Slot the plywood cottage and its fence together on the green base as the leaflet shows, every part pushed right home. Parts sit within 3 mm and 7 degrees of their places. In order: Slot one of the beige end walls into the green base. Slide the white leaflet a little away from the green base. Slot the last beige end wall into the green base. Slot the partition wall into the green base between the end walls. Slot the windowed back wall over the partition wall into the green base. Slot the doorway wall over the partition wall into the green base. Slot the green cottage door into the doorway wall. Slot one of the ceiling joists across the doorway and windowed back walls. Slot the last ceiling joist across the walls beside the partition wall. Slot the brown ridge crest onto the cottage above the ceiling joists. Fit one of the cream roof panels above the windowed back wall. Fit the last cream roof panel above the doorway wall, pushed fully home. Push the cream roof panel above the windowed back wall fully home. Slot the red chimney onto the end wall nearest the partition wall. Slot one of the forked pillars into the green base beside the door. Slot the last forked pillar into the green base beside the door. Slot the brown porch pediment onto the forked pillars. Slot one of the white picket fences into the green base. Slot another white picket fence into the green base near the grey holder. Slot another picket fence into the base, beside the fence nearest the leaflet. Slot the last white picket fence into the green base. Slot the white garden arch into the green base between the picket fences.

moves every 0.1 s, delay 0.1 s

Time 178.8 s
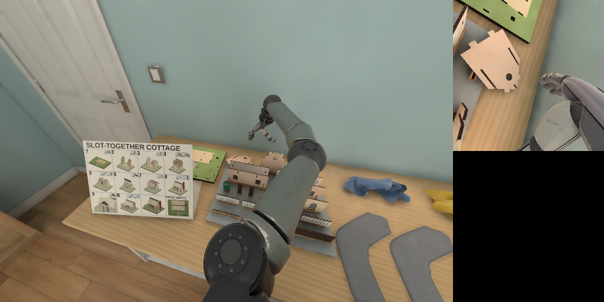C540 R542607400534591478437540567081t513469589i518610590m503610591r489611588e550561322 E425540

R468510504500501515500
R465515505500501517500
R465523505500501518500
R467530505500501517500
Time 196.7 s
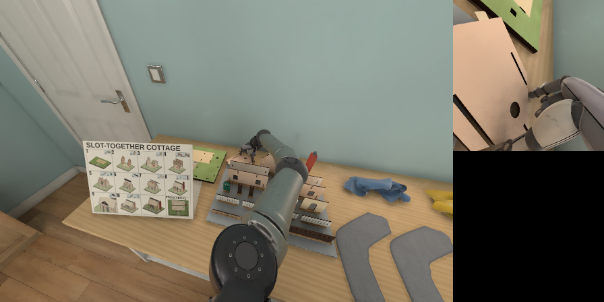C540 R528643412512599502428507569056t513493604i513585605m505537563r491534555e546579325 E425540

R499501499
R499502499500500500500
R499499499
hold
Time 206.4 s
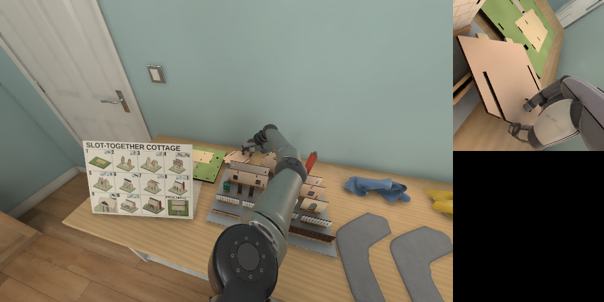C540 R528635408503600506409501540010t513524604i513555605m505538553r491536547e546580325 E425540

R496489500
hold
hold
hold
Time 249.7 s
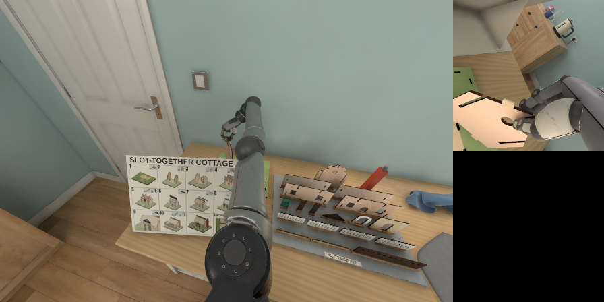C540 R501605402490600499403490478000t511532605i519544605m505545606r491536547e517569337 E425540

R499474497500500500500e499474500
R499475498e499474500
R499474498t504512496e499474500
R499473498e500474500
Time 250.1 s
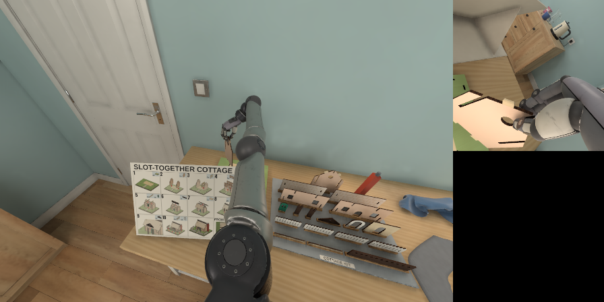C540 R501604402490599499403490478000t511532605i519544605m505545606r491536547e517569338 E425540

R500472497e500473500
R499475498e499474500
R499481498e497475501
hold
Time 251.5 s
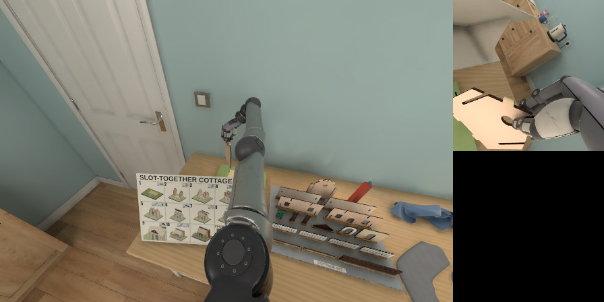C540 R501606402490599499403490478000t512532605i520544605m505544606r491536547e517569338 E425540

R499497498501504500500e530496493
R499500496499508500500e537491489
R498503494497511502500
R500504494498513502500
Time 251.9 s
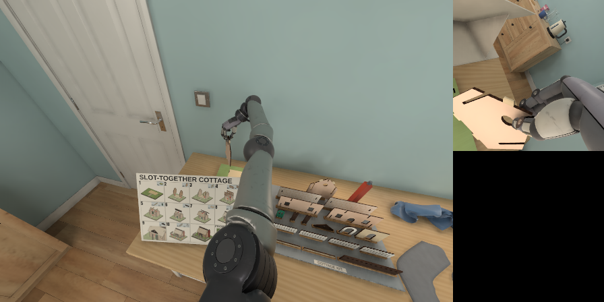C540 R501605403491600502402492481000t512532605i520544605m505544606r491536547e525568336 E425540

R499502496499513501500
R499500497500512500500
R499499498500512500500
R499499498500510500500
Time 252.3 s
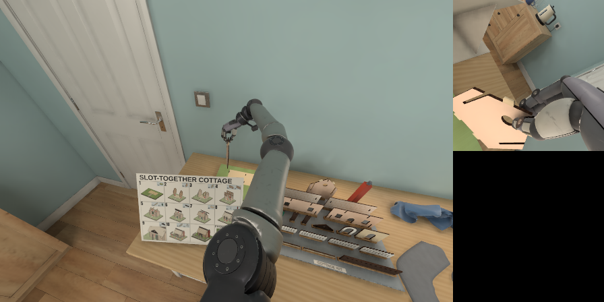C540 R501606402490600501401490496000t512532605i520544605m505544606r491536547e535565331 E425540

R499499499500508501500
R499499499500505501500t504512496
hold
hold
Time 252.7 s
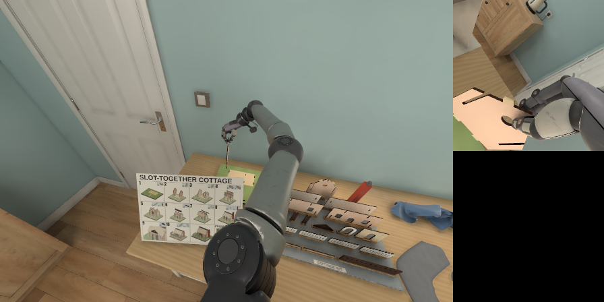C540 R501606402490599502401490506000t512532605i520544606m505544605r491536547e540563329 E425540

hold
R499495498
R499491499500500499500
R498489499501502498500
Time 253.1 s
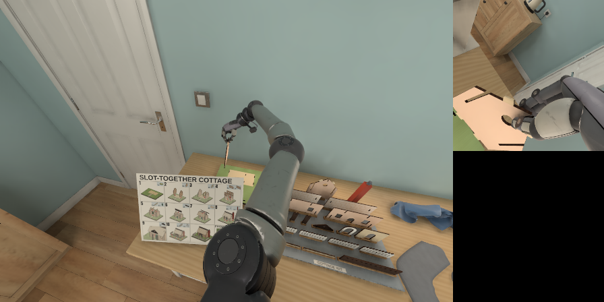C540 R501606402490599502401489507000t513532605i520544606m505544605r491536547e540563329 E425540

R497491499503503498500
R497500499504504497500
R498508499504504497500
R499510499
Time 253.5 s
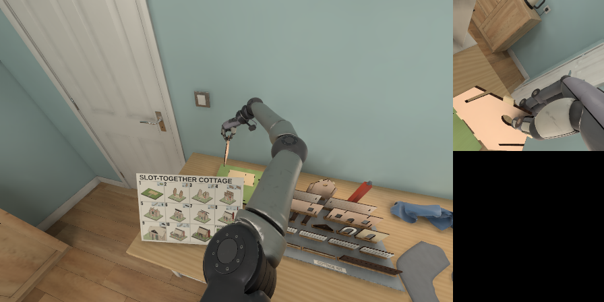C540 R501603402492600505401492510000t513532605i520544606m505544605r491536547e541561328 E425540

R499506499501502499500t502513495m500494497
hold
hold
hold
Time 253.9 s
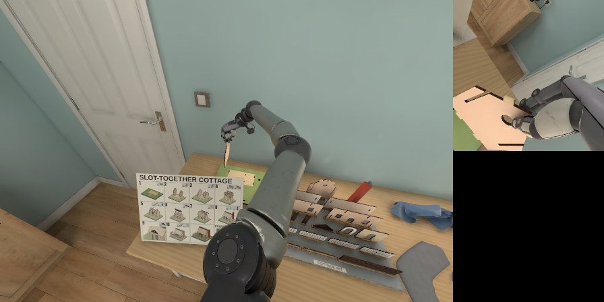C540 R501606402494600507401493512000t513532605i520545606m506544605r491536547e543561327 E425540

hold
hold
Re495490501
Re492483501
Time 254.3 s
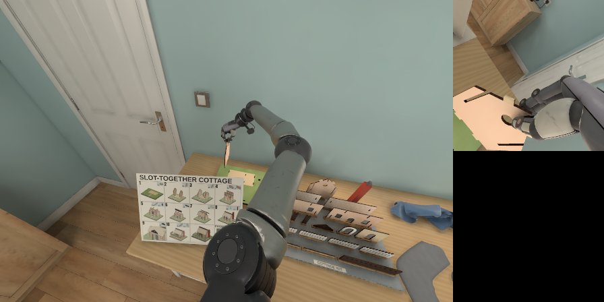C540 R501606402494600507401493512000t513532604i520545606m506544605r491536547e543561327 E425540

Re490480501
Re488480501
Re487481501
Re485481502
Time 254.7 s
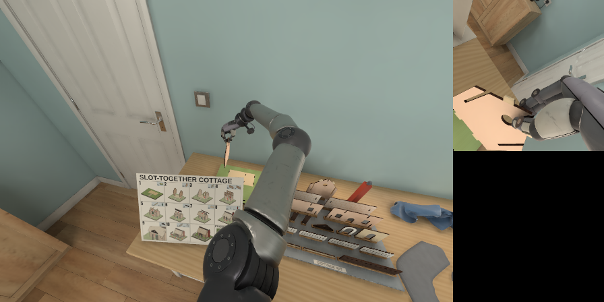C540 R501606402494600507401493512000t513532604i520545606m506544605r491536547e540555327 E425540

Re483482502
Re482484503
Re481485503
Re480486503
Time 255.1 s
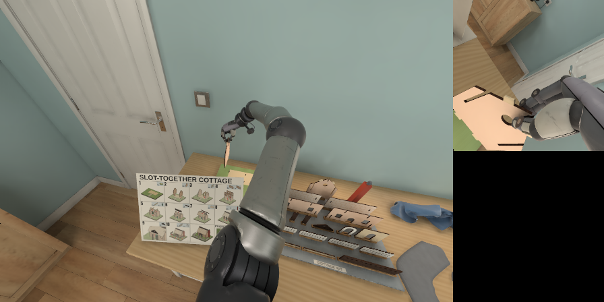C540 R501606402494600507401493512000t513532604i520545606m506544605r491536547e535548327 E425540

Re478488504
Re477490504
Re476491504
Re480494504
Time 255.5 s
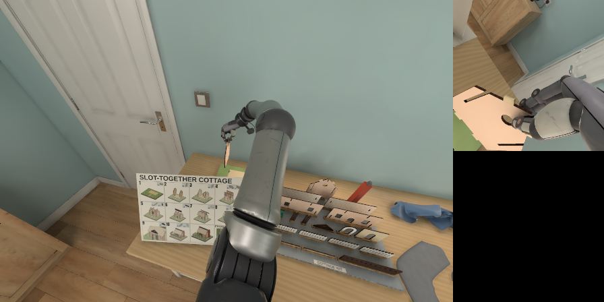C540 R501606402494600507401493512000t513532604i520545606m506544605r491536547e528543328 E425540

hold
hold
hold
hold
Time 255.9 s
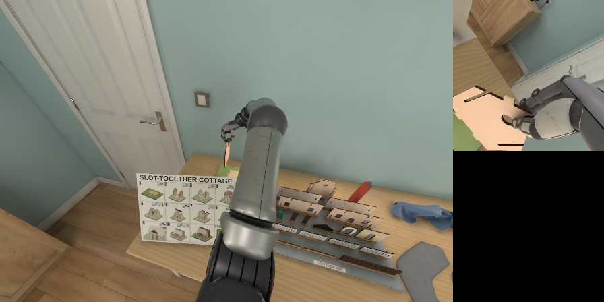C540 R501606402494600507401493512000t513532604i520545606m506544605r491536547e523541328 E425540

hold
R499506499501501499500
R499515499502502498500
R500524499503503498500
R500530499504504498500
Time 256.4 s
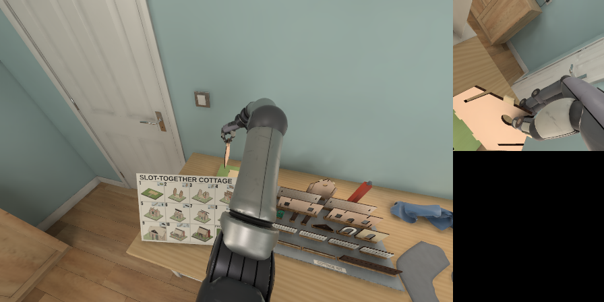C540 R501608402495600508401494513000t513532604i520545606m506544605r491536547e523541329 E425540

R500535499504503498500
R500538499503503498500e500513506
R500537499503502498500
R500534499502502498500
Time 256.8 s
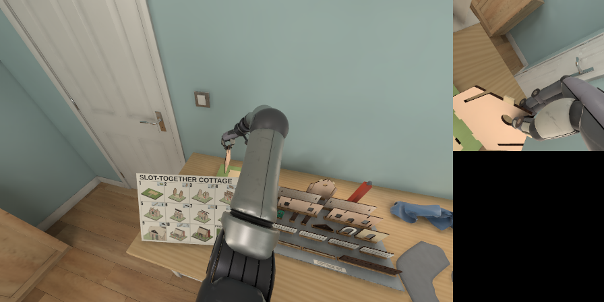C540 R501620402498599512402495517000t513532604i520545606m506544605r491536547e524544330 E425540

R499527499
R499521499
R499512499
hold
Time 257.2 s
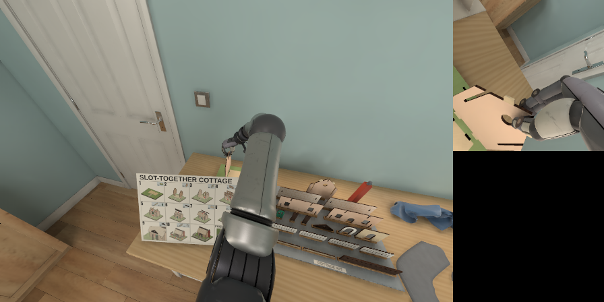C540 R501630402499599514402497519000t513532604i520545606m506544605r491536547e525549331 E425540

hold
hold
hold
hold
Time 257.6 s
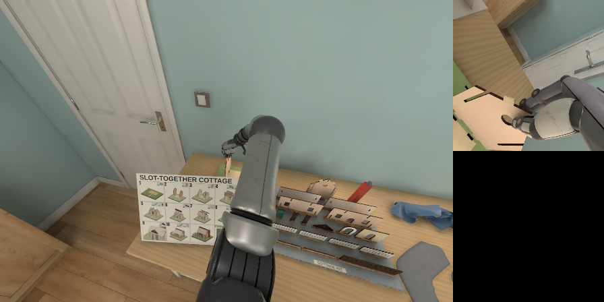C540 R501632402499599514402497519000t513532604i520545606m506544605r491536547e525550332 E425540

R500500499
R500502499
R500504499501500500500
R500505499
R499505499
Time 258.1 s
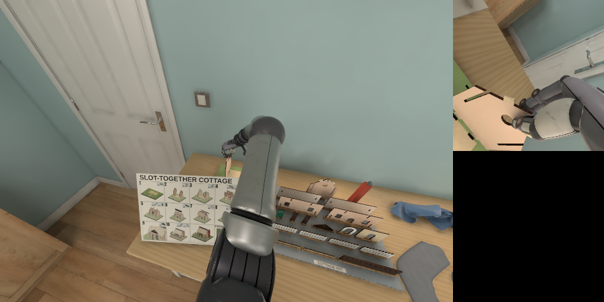C540 R501633402499599514402497519000t513532604i520545606m506544605r491536547e525550332 E425540

R499505499
R499505499
R500504499
R500503499
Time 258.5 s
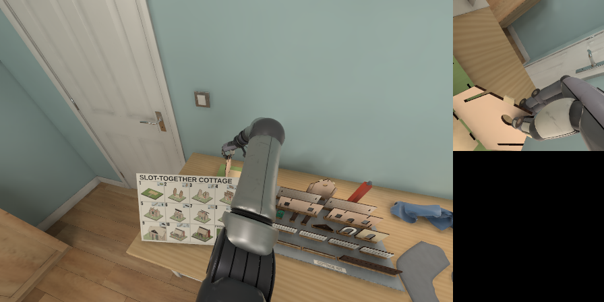C540 R501635402499599515402497519000t513532604i520545606m506544605r491536547e525551332 E425540

R500503499
R499503499
R499503499
R499503499
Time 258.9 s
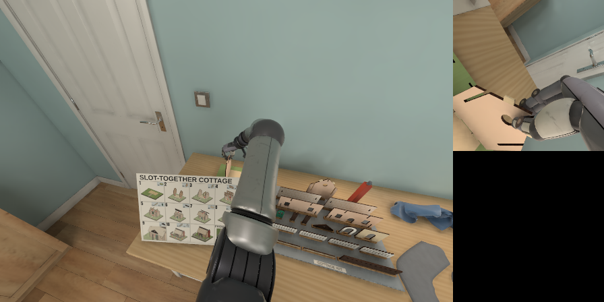C540 R501636403499599515402497519000t513532604i520545606m506544605r491536547e525552333 E425540

R499503498
R500504499t503513495i499495498
R500504499
R499505499
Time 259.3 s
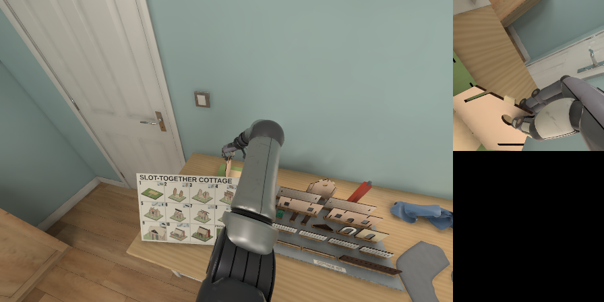C540 R501637403499599515402497519000t513532604i520545606m506544605r491536547e525553333 E425540

R499505499
R499506499
R499499500
R499499499
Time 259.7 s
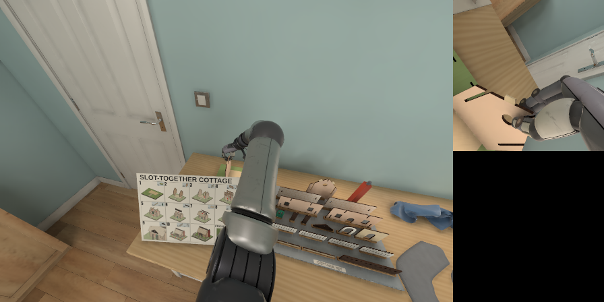C540 R501638403499599515402496519000t513532604i520545606m506544605r491536547e525554333 E425540

hold
R499499499
hold
hold
R500500499
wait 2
R499501499
hold
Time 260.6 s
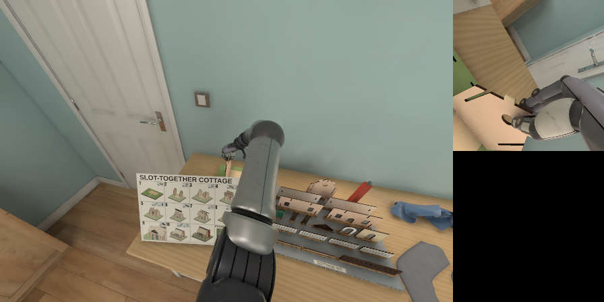C540 R501638403499599515402497519000t514532604i520545606m506544605r491536547e526554333 E425540

hold
Rt502520492i498492497m498490495
R499502499t504528485i497487494m498486491
R499503499t504529485
R500504500i497486494m500487492
R500505500i496487494
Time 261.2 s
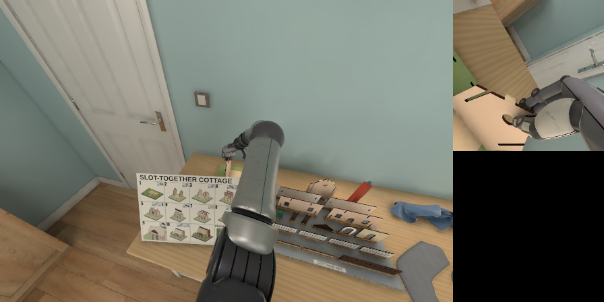C540 R501638403499599515402496519000t513533604i521544605m505543605r491536547e526554333 E425540

R500507499m499487492
R499508499i495488495m498486492
R499507499i498486493
R499508499
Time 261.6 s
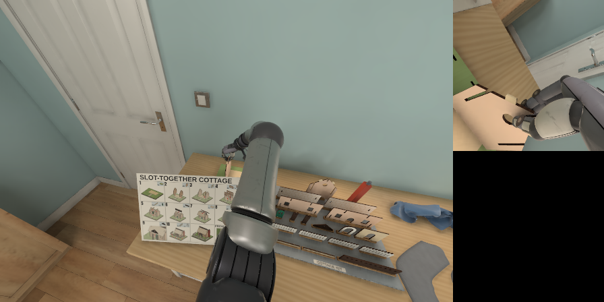C540 R501639403499599515402496519000t514534604i519545606m505543605r491536547e526555334 E425540

R500508499i496487494m499487492
R500509499
R500510498t502529485i495489496m499488493
R499500499
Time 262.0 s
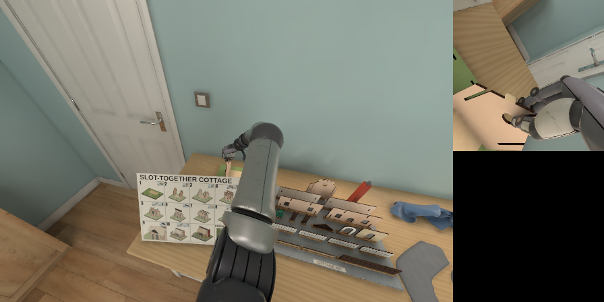C540 R501639404499599516402496519000t515533604i523544605m506543604r491536547e526556334 E425540

hold
Ri495487494m498487493
hold
hold
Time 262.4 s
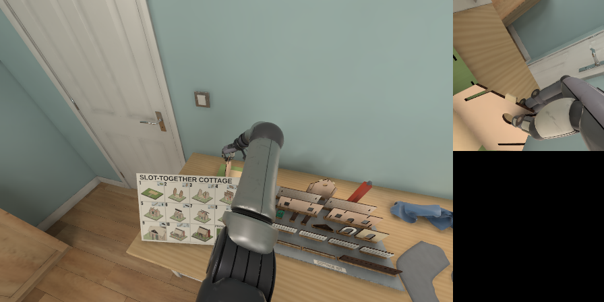C540 R501639403499599515402496518000t514533604i520545606m506543605r491536547e526555333 E425540

Rt503528485i498485493
hold
R499501498
Rt502528485i501483492
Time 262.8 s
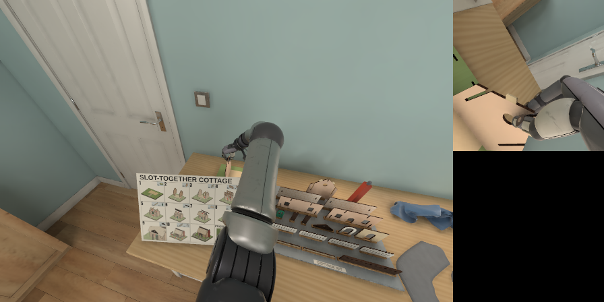C540 R501639403499599515402497518000t514533604i514544605m505543605r491536547e526555333 E425540

hold
hold
Ri498487494
Ri496489495m499488493
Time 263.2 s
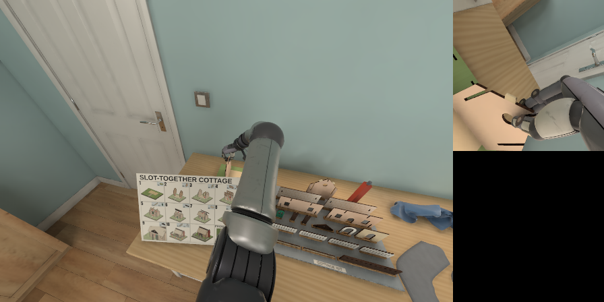C540 R501639403499599515402497519000t514533604i521544606m505543605r491536547e526555333 E425540

R500502499
Rt500518492i496494497m499493496
Rt501503499i502498499m501498499
Rt501498500i504500500m501500500
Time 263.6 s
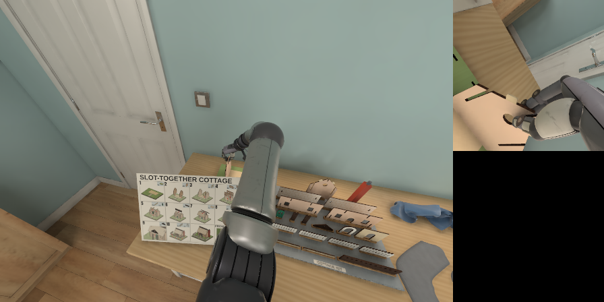C540 R502639403499599515402496518000t513533604i519545606m504544605r491536547e526555334 E425540

R499501499t501497500i502501500m501502500
Rt500497500i501503500m501503500
Rt500495500i502509500m501507500r500499501
Rt499492500i500510500m500509500r500499504
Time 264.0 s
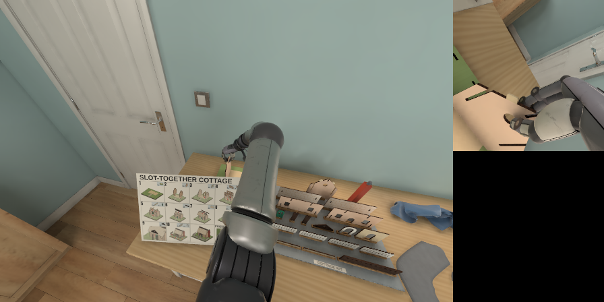C540 R501640403499599515402497519005t514529604i522547606m505546605r491536547e526555333 E425540

Rt499495500i499507500r500498505
Rr500498505
Rt499500500i498500500r500499505
hold
